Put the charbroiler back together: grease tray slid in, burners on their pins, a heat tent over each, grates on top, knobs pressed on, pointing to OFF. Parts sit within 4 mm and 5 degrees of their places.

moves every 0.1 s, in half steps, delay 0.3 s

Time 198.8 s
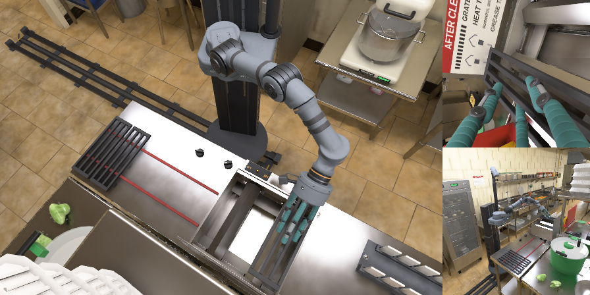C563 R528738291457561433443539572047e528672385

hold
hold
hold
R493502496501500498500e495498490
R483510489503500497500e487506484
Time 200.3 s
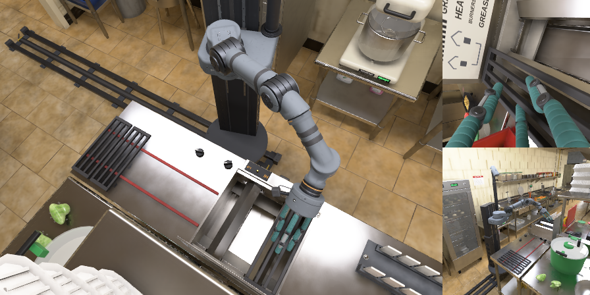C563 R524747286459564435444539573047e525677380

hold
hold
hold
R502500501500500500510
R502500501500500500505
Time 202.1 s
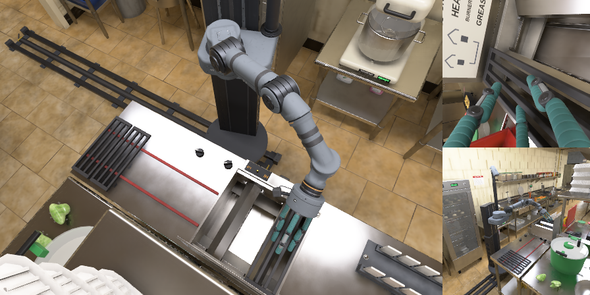C563 R525749286459563434444540573052e526680380

hold
R502478504
R499456510
R486446532
R465446554
R442452574
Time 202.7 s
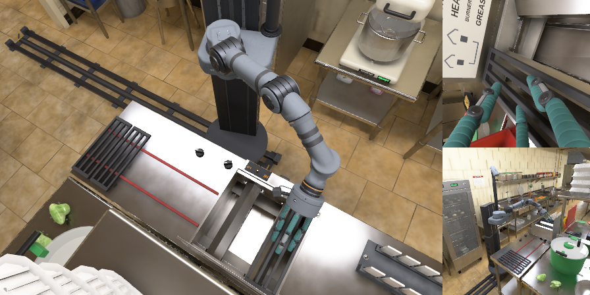C563 R525748286459563434444540573052e526679380

R426466587
R419478592
R418486593503502500500
R415494593
R412500591
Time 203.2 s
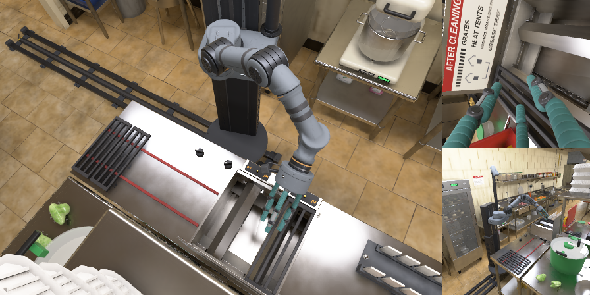C563 R514735302459562433443540572052e515658391

R411506590
R411514587
R407522584
R410530578
R408542574504502501500
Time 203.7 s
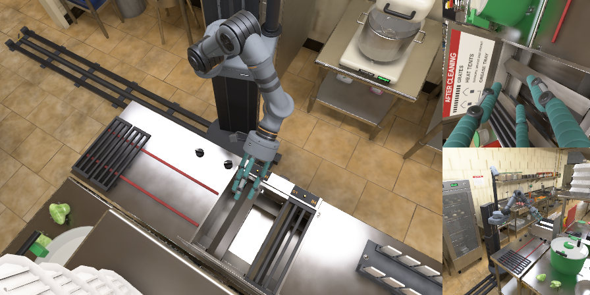C563 R494733325460563433443540572052e497644406

R409550567
R411564555503502500500e458532506
R414578542
R421590528
R434598510
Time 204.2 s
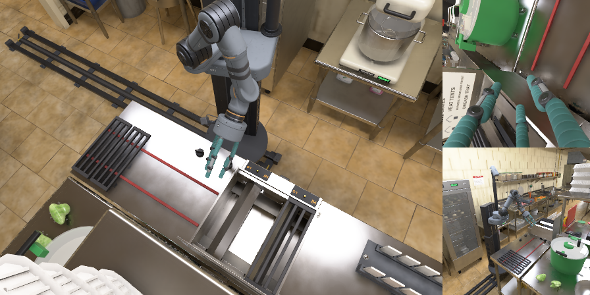C563 R467743349459563434443539573052e484642414

R451596493
R465584486
R477564483501500498500
R486542486
R496520492
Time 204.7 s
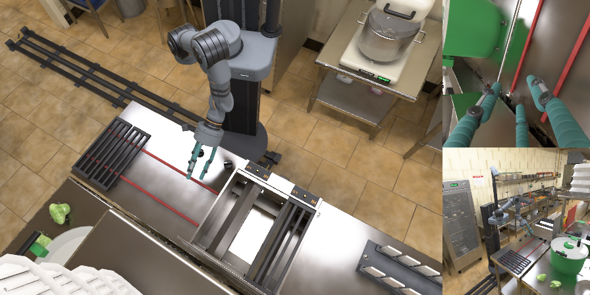C563 R448767354458563435444539573052e477662406

R500506497
Re486498520
Re487496521
Re490496518
Re492496512
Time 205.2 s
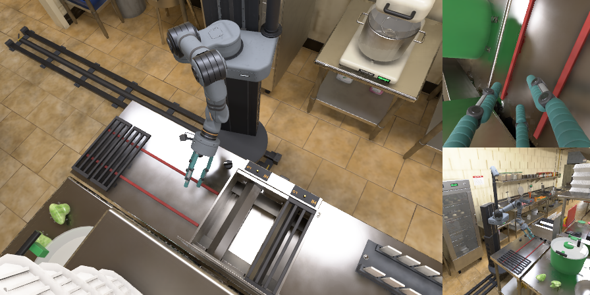C563 R445777351459564435444539573052e475672401

hold
hold
B500499500
B498495500
Re494498510 B495486500
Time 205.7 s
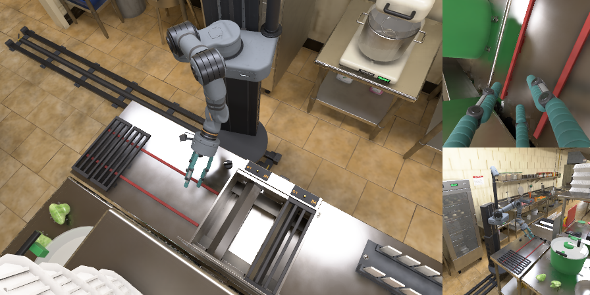C563 R445777351459564435444539573052e474671402

B493476500
B490466500
B487457500
B484450500
B482445500
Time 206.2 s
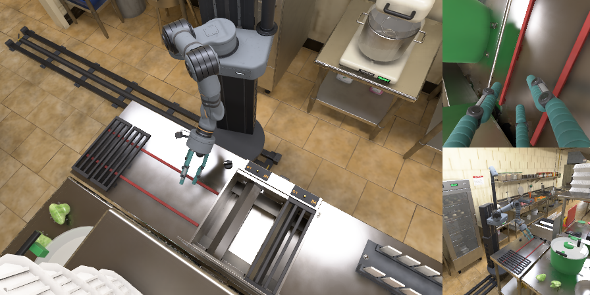C563 R438777355459564435444539574052e469671406

B482440500
B481437500
B480437500
B480437500
B481440500
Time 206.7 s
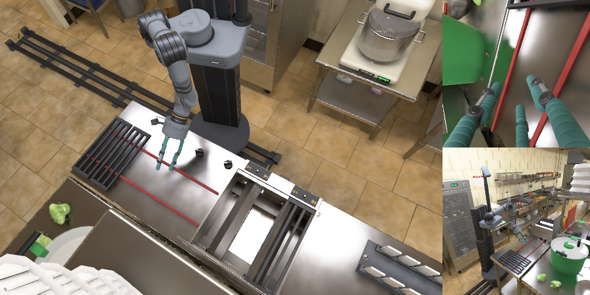C563 R412777372459564435444539573052e444671421

B483443500
B485449500
B486456500
R504500498502500501500 B488463500
B491472500
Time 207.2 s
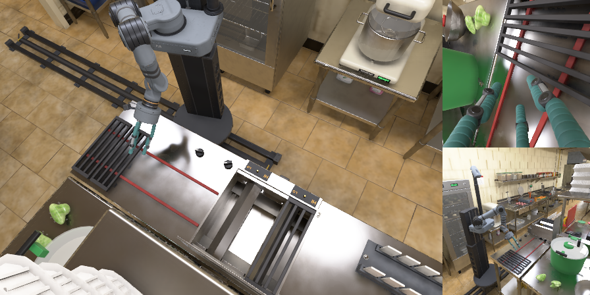C563 R382777391459564435444539573052e414671440

B495482500
B498492500
hold
hold
R502498501
